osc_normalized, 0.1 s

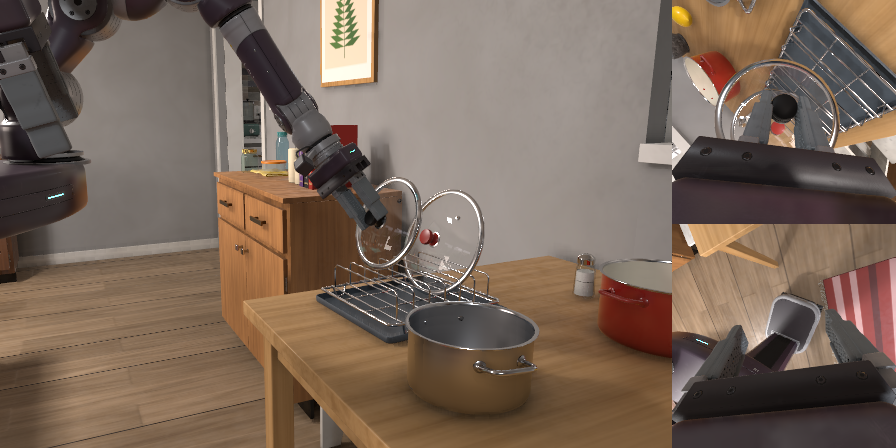R 317 -155 351, 13 36 -92, 46 -85 -27, 94. L 587 293 186, 60 -8 -79, -68 47 -56, 29. Base. Camera 663 -658 361, -14 97 -19, 99 14 0

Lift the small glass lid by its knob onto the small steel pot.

[0.000, 0.000, 0.000, 0.000, 0.000, 0.000, -1.00, 0.043, -0.064, 0.024, -0.087, 0.000, 0.074, 0.59, 0.000, 0.000, 0.000]
